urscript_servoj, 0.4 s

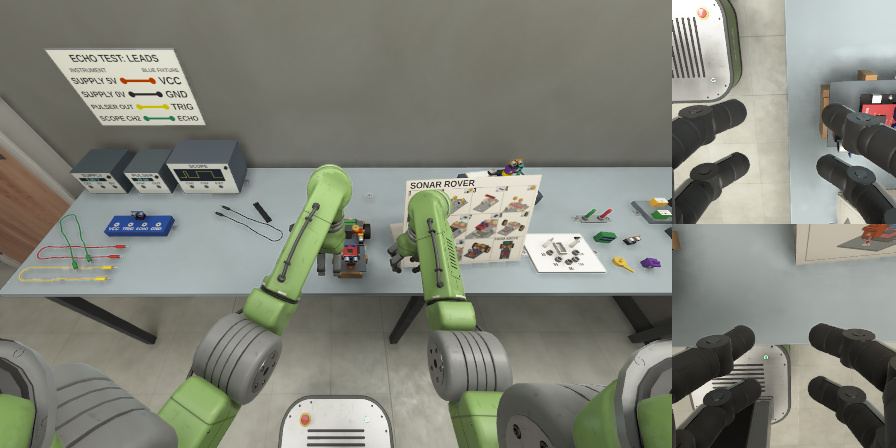R joints 1 -21 85 36 44 -125 132, 496 -209 918, 0 0 -100, 0 -100 0, 31, tips 19 -24 146, 18 23 147, -18 23 147, -18 -23 147. L joints -26 -16 90 39 63 -152 -94, 456 13 1013, -2 1 -100, 100 -6 -2, 44, tips 18 29 146, 18 -30 147, -18 -30 146, -18 29 146. Torso joints 763. Base. Head 0 52. Camera 109 -1 1604, 62 0 -79, 0 -100 0
servoj([0.0249, -0.3654, 1.4816, 0.6363, 0.7604, -2.1760, 2.3044]) # right
rq_move(192) # right
set_thumb([0.019, -0.024, 0.146]) # right
set_index([0.018, 0.023, 0.147]) # right
set_middle([-0.018, 0.023, 0.147]) # right
set_ring([-0.018, -0.023, 0.147]) # right
servoj([-0.4576, -0.2722, 1.5750, 0.6743, 1.1039, -2.6499, -1.6366]) # left
rq_move(167) # left
set_thumb([0.018, 0.029, 0.146]) # left
set_index([0.018, -0.030, 0.147]) # left
set_middle([-0.018, -0.030, 0.146]) # left
set_ring([-0.018, 0.029, 0.146]) # left
set_torso([0.763])
set_base([0.000, 0.000, 0.0000])
set_head([-0.0002, 0.9023])

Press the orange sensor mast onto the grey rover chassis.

servoj([0.0240, -0.4072, 1.5257, 0.6475, 0.7785, -2.2041, 2.3229]) # right
rq_move(166) # right
set_thumb([0.019, -0.030, 0.146]) # right
set_index([0.018, 0.030, 0.147]) # right
set_middle([-0.018, 0.030, 0.147]) # right
set_ring([-0.018, -0.030, 0.146]) # right
servoj([-0.4573, -0.2703, 1.5729, 0.6746, 1.1030, -2.6490, -1.6378]) # left
set_ring([-0.018, 0.030, 0.146]) # left
